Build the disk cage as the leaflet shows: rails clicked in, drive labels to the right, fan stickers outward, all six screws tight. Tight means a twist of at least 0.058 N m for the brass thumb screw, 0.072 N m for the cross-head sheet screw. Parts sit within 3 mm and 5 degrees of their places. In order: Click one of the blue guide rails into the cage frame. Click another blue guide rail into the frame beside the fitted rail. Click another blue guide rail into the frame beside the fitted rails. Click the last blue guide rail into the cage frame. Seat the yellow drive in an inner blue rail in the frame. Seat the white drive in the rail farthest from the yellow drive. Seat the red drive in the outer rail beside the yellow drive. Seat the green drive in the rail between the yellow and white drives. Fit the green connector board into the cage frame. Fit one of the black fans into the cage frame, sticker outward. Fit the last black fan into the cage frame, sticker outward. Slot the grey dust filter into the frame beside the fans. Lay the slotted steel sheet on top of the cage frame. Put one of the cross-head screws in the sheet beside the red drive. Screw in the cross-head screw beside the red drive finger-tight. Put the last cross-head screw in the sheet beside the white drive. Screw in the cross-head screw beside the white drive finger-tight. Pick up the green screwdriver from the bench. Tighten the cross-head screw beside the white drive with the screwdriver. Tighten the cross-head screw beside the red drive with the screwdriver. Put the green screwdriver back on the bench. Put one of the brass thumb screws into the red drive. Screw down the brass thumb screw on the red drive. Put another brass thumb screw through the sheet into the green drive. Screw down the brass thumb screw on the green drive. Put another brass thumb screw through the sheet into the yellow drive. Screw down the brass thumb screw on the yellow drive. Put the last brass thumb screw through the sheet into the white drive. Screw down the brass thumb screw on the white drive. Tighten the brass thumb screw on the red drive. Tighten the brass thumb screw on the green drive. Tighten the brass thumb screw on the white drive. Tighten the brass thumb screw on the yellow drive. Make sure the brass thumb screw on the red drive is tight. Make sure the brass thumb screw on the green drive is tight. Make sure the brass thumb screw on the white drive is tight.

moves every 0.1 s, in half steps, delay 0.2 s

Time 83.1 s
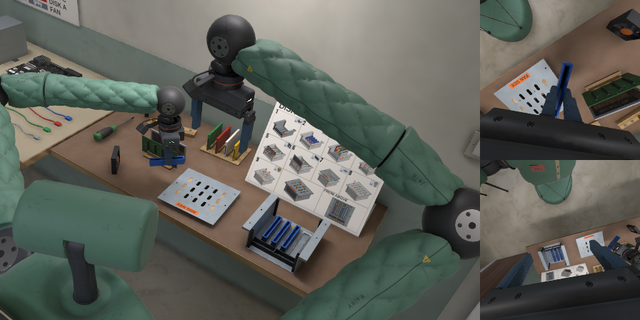C537 R511639447500600500417500555110e611622381 L483728532500600500468500595013e360673528

L613498445500476498500e624470528
L611498445500478500500
L613496443502478500500
L613496443502478498500e627480511
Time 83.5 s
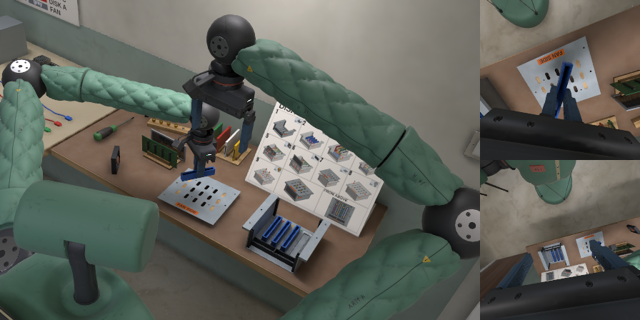C537 R511639447500600500417500555110e610622381 L508728520500600500452500588013e387665534

L615498444500478498500e630478503
L611496445500478498500e629482497
L613496443500476500500e630488493
L615496442500476498500e631492486
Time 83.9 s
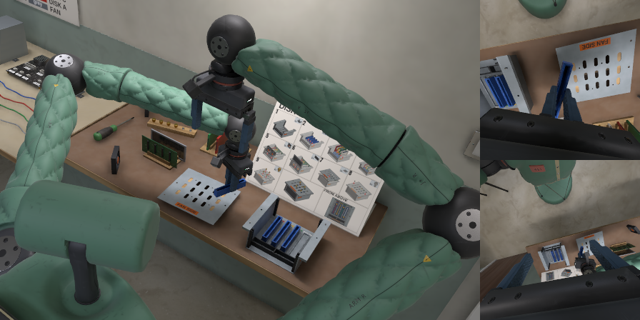C537 R511639447500600500417500555110e610621381 L533728508500600500438500578013e414659534

L613498445502478498500e628494479
L613496445502478498500e627494473
L609496447500478498500e623496467
L605498448500478498500
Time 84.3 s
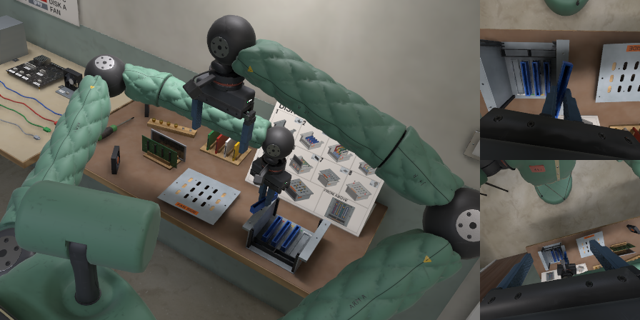C537 R511639447500600500417500555110e610621381 L558728496500600500425500566013e442655529

L592500454500480500500
L564504468500486500500
L532510485502494498500
L508506497
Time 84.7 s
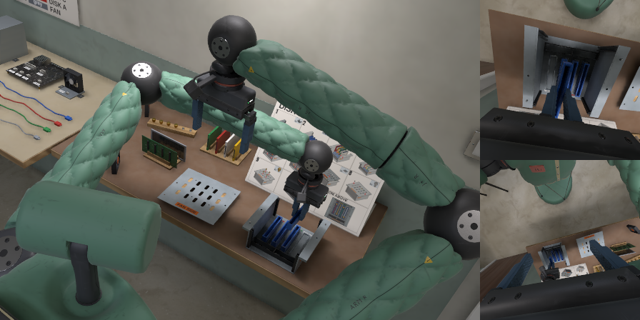C537 R512639447500600500417500555110e610621381 L581729485499600500415499553013e463655522

L496498501500500498500
hold
L498498498
hold
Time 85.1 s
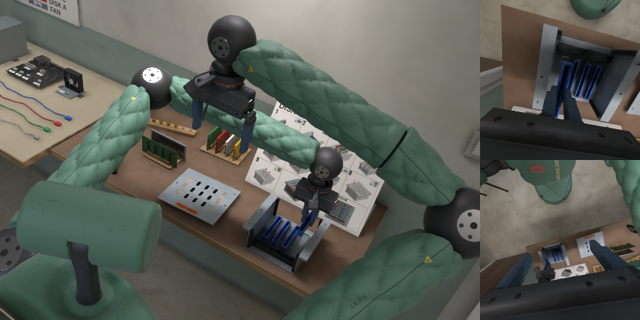C537 R511638447500600500417500555110e610621381 L583730484500600500414500551013e464656522

hold
hold
hold
L496496501
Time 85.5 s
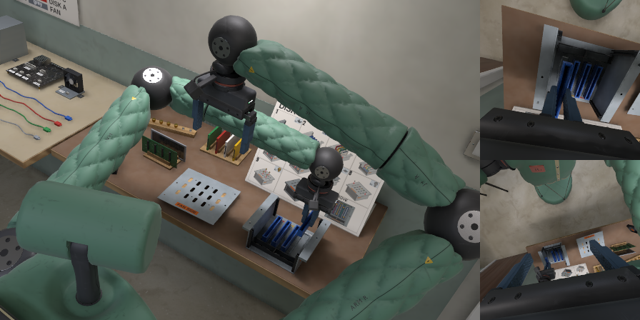C537 R512639447500600500417500556110e610621381 L583730484500600500414500552013e464656522

L492496501
hold
hold
hold
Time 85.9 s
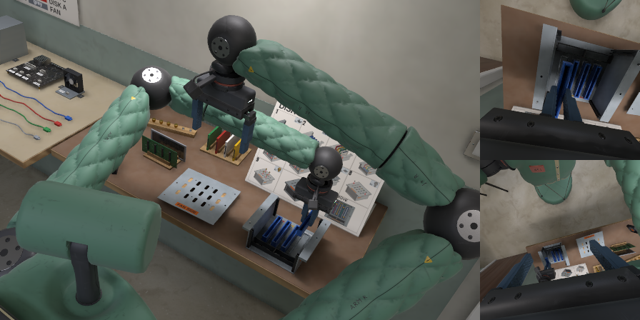C537 R512638447500600500417500555110e610621381 L583730484500600500414500552013e463656522

L496510503e508510501
L496524503
L496542501498500500500
L498560500
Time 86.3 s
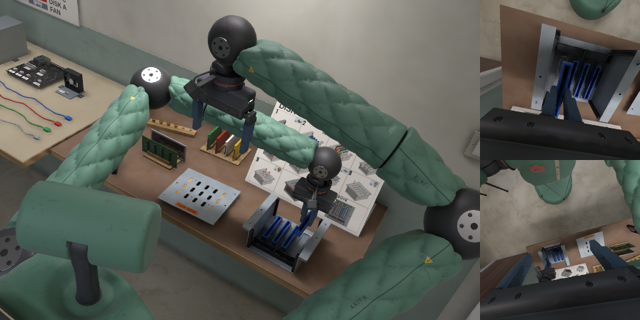C537 R512638447500600500417500555110e610621381 L582732485500600500414500552013e464656522

L498568500e517542508
L498566498e517536506
L498544498
L496522499
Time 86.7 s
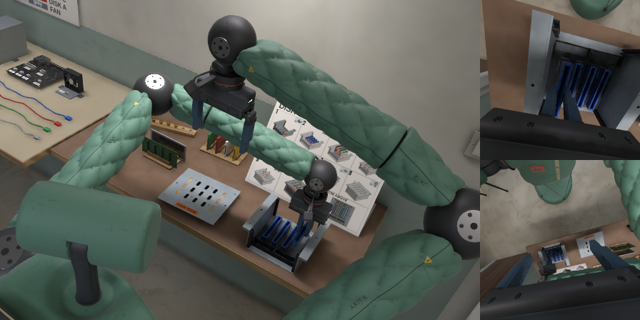C537 R512639447500600500417500555110e610621381 L583746485500600499414500552013e466663524

L496508499
hold
hold
hold
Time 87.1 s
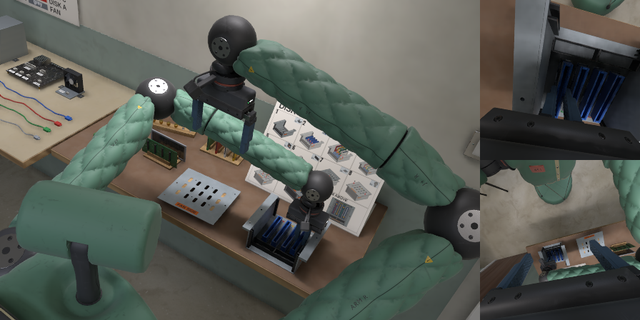C537 R511638447500600500417500555110e610621381 L582751485500600499414500551013e466665524

hold
hold
L500498498
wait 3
L500498500
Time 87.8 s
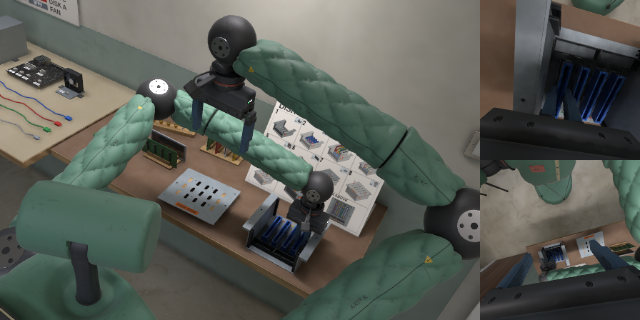C537 R512639447500600500417500555110e610621381 L583752484500600499414500552013e467665524

L502500498502498500500
L500502498
L498500500
L496500501
L496500499
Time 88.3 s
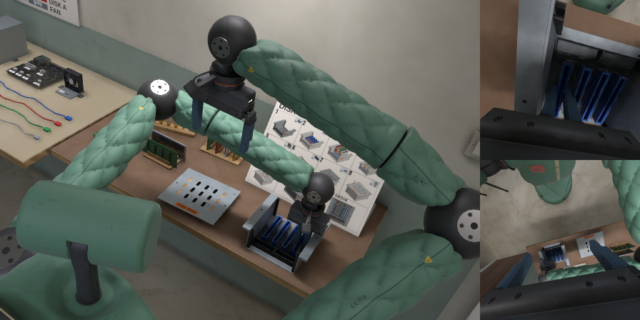C537 R512639447500600500417500555110e610621381 L583752484500600500414500551013e467666524

L498502498
L500502498
L500504498
L500504498
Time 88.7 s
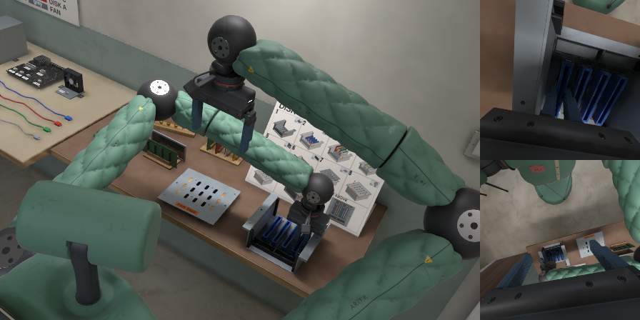C537 R511638447500600500417500555110e610621381 L583753484499600500414500551013e468666524

L500504498
L498508498
L498514498
L498520498
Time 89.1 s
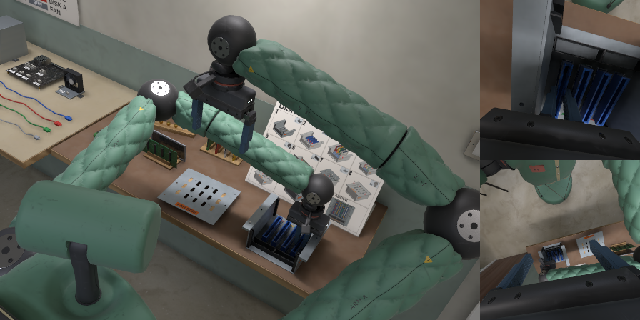C537 R511638447500600500417500555110e610621381 L583753484500600500414500551013e468666524

L500520498
hold
hold
L500508498
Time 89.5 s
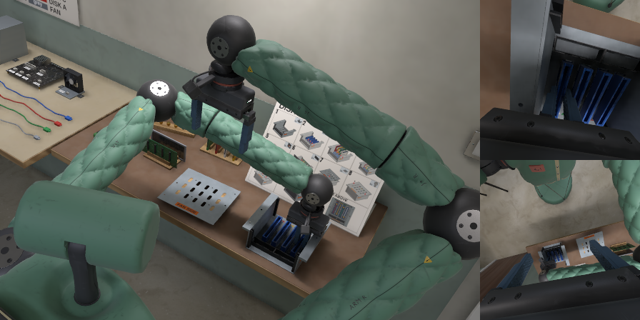C537 R511638447500600500417500555110e610621382 L583754484500600500414500551013e468667524

L500496498
L500492498
L500488498
hold
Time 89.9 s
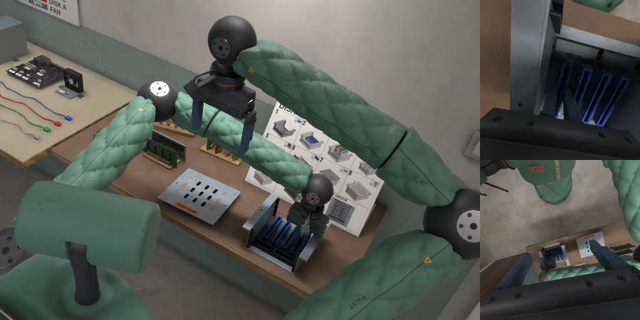C537 R512639447500600500417500555110e610622381 L583754484500600500414500551013e467667524

L496488499
hold
hold
hold
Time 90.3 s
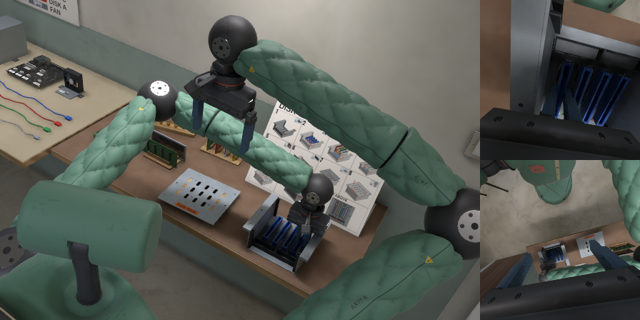C537 R512638447500600500417500555110e610621381 L583753484501600500414501551013e467667525

hold
L498494498
L498496498
L498498498
L496498501
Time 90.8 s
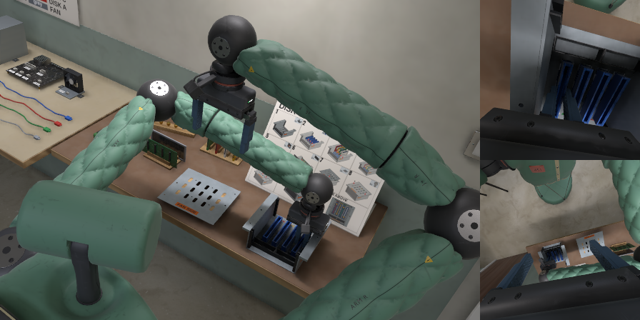C537 R512638447500600500417500555110e610621381 L583753484501600500414501551013e467667524

Le506506499
hold
hold
L498496498500500500510
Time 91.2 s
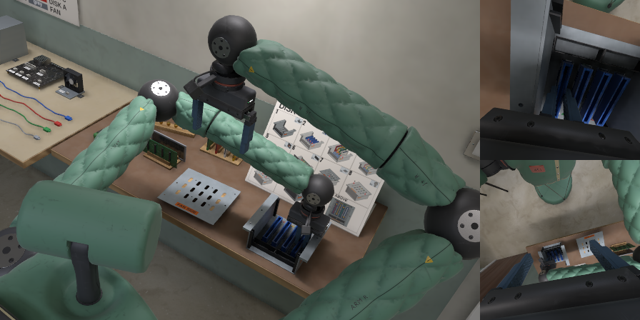C537 R512638447500600500417500555110e610621381 L583754484500600500414500551013e468666524

L498496498500500500508
hold
hold
hold
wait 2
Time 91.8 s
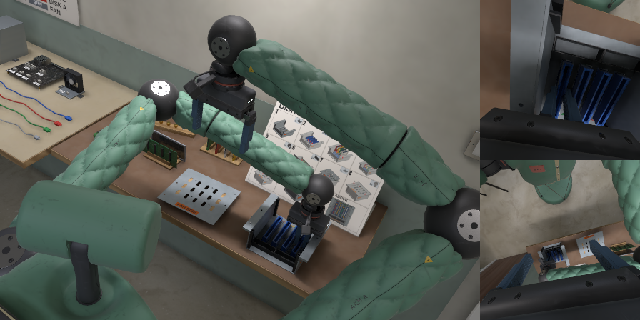C537 R511638447500600500417500555110e610621381 L583754484500600501414499551013e468666524

hold
hold
hold
L495462505
L490428514
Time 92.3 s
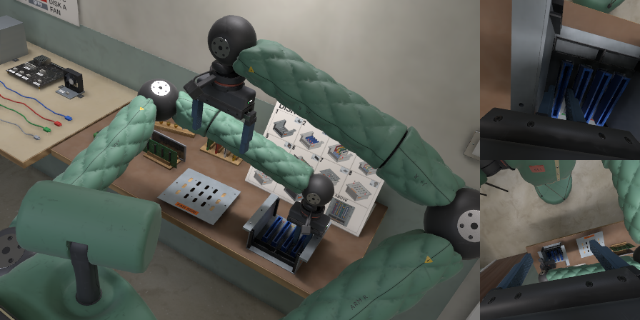C537 R512639447500600500417500555110e610621381 L583754484500600500414500551021e468666524

L477420546e463476508
L464430580e446484516
L455440602500498500500e437492522
L452448608500498500500e435502524
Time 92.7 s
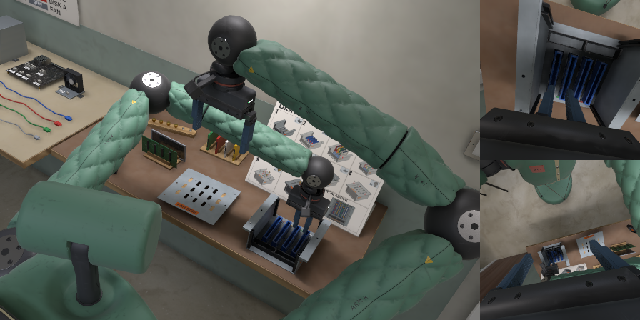C537 R511638447500600500417500555110e610621382 L579738494500600500414500551021e458660526

L452450608500498500500e440504521
L452452608500498500500e446502516
L451450606500498500500e449502514
L452450608e455506513
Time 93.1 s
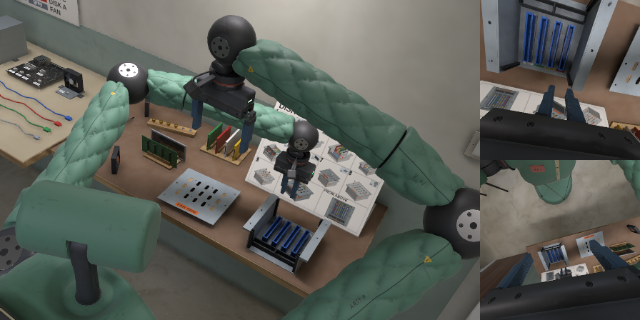C537 R511639447500600500417500556110e610621381 L569728518500600500413500549021e443658530

L453452604502498500500e465506509
L451452606502496500500e469506509
L452450608e475506508
L453452606500498500500e482504505
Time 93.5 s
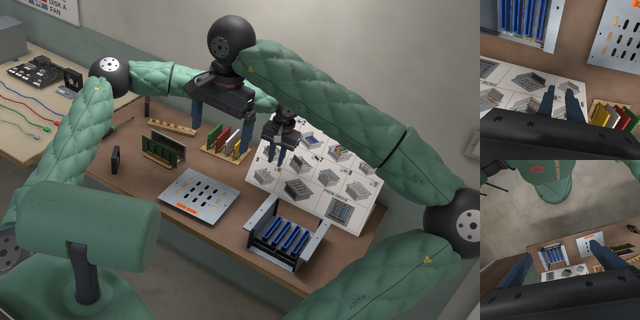C537 R511639447500600500417500555110e610621381 L558717543500600500412500548021e431657532

L452450608
L453452606502498502500
L452458608502496502500e503510504
L455474604502496500500e509514505
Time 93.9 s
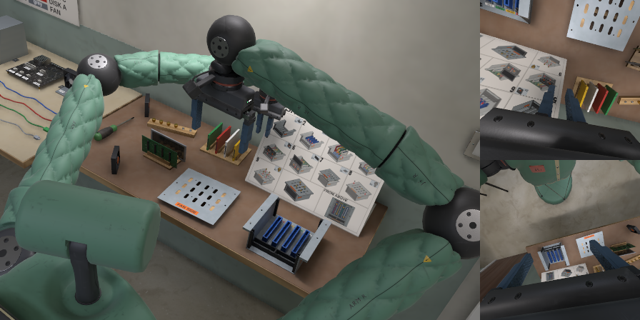C537 R511639447500600500417500555110e610621381 L548707567500600500411500547021e425657533

L458514597e510530511
L465560578e511548517
L482590541e509554517
L494598513e511554517
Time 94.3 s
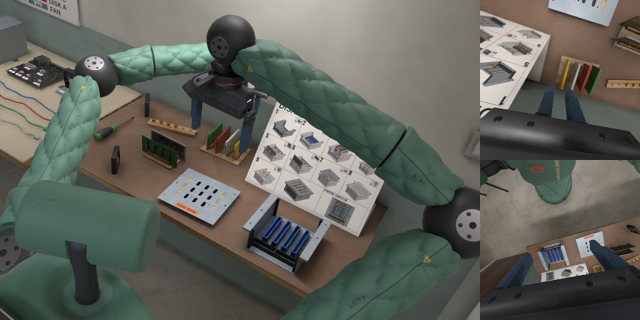C537 R511638447500600500417500555110e610621381 L539711588500600500411500545021e423662535

L500576498e514542512
L499544496
L501516494
L499502496
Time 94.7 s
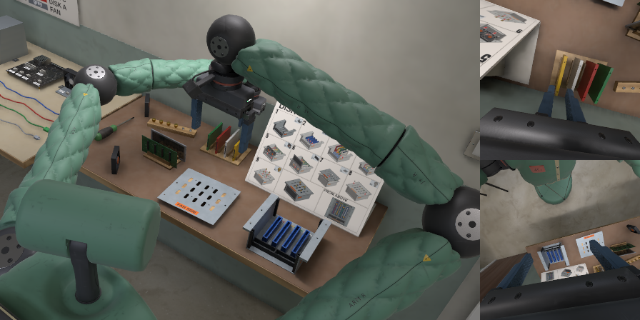C537 R511639447500600500417500555110e610621381 L538728591500600500411500545021e422669537

hold
hold
hold
L501496496
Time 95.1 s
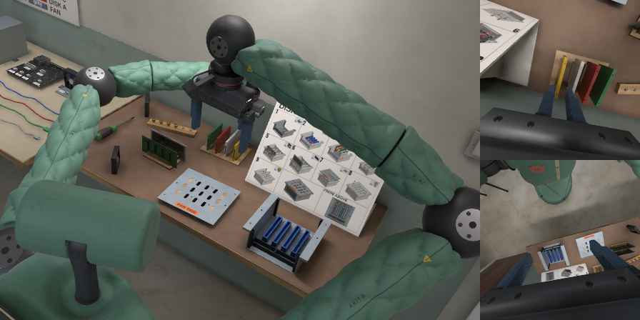C537 R511638447500600500417500555110e610621381 L538729591500600501411500545021e422669537

hold
L503496493
hold
L501496496
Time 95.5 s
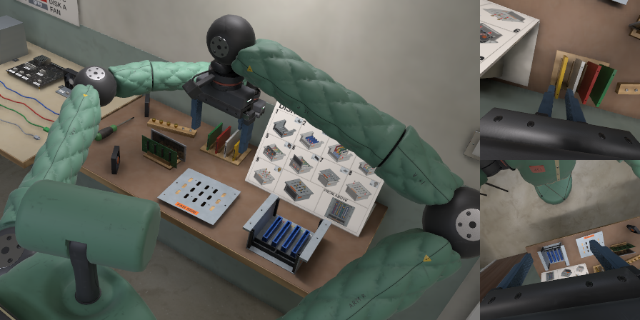C537 R511639447500600500417500555110e610621381 L538729590500600501411500545021e422669537

hold
hold
L497514492500500500504
L492534487
L492542489
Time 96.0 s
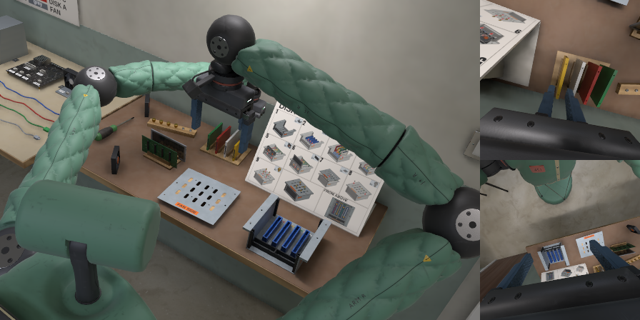C537 R511638447500600500417500555110e610621381 L538730590500600501411500545021e422670537

L497538492498500500500e513524504
L499536494e519520503
L501532494
L501518496
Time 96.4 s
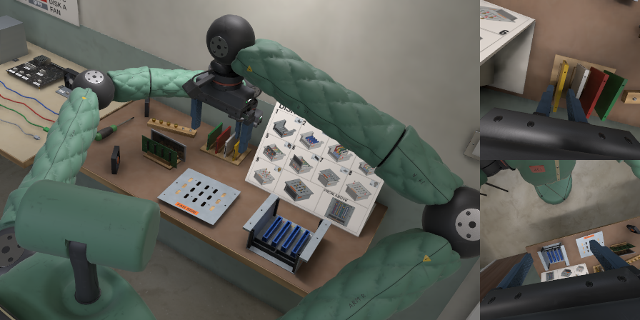C537 R511639447500600500417500555110e610621381 L537739588500600500411500545025e420673538

hold
hold
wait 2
L500498498
L498498498
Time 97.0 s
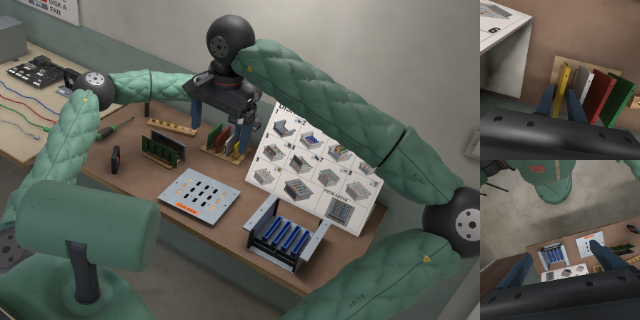C537 R511638447500600500417500555110e610621381 L537742588500600500411500545025e420675539

hold
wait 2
L502496498500500500474
hold
hold
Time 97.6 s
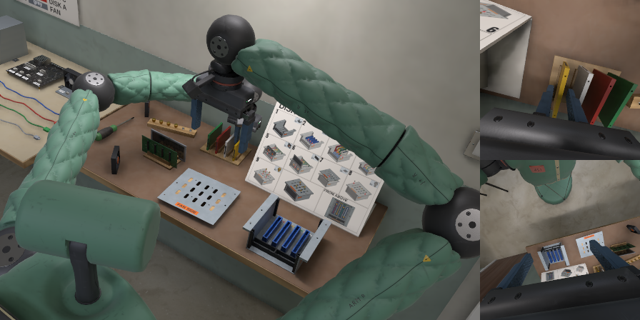C537 R511639447500600500417500555110e610621381 L537743588500600500411500545025e420675539

L499496496
hold
hold
hold
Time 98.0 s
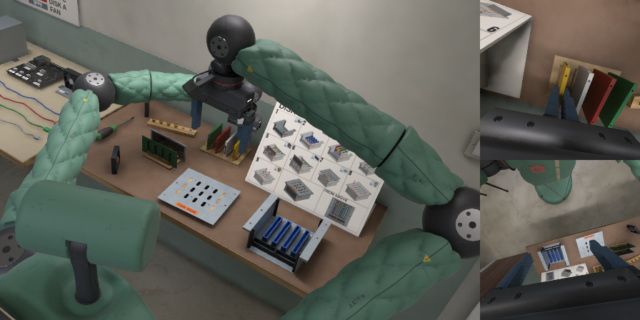C537 R511639447500600500417500555110e610621381 L537743588500600499411500545006e420675539

hold
L500460498
L500422498
L499390496e521462489
L499376496e526454486
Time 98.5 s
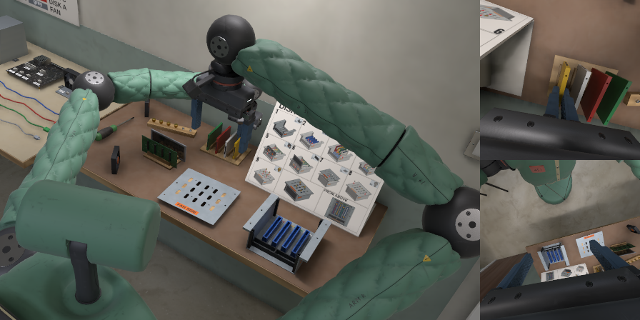C537 R511639447500600500417500555110e610621381 L537735589500600499411501545006e420672538

L502368498e530454483
L501370496e532458483
L501372494e536460482
L504376487502502502500e537460480
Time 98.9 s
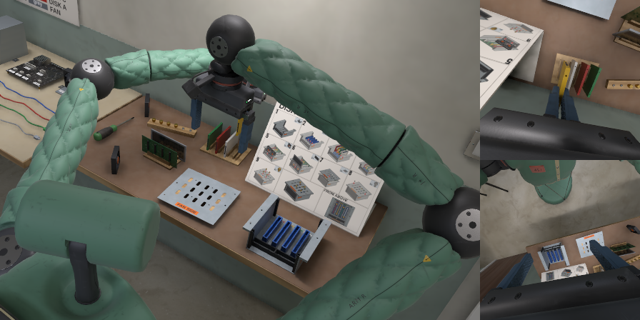C537 R511638447500600500417500555110e610621381 L537707588500600499411501545006e422660534

L513398464502508502500e534464483
L520424442500520500500e526474486
L519456438500546500500e521494495
L518486443500568500500e516510502
